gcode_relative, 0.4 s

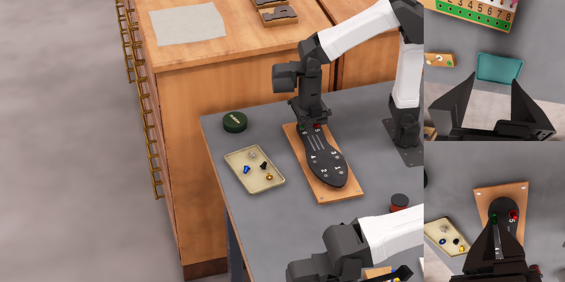R 327 -375 838, 0 -1 -100, -99 -13 1, 11. L 396 295 889, 1 -4 -100, -4 100 -4, 75. Camera 725 1032 2048, -8 -75 -66, -99 16 -6

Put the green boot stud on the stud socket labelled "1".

T1 G91 G1 X-0.6 Y0.0 Z3.6 A0.2 B0.1 C9.0 S1.4
